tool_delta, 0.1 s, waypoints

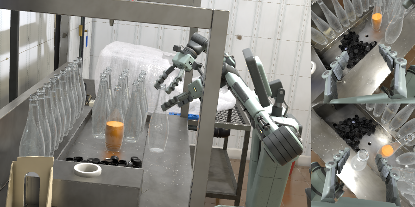R 69 401 1851, -54 77 -35, -54 0 84, 70. L 100 405 1592, -62 62 49, 62 0 78, 82. Camera 1494, 2 25 97, 100 -9 0

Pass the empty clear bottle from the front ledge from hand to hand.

R500499501499500501500 L500500500
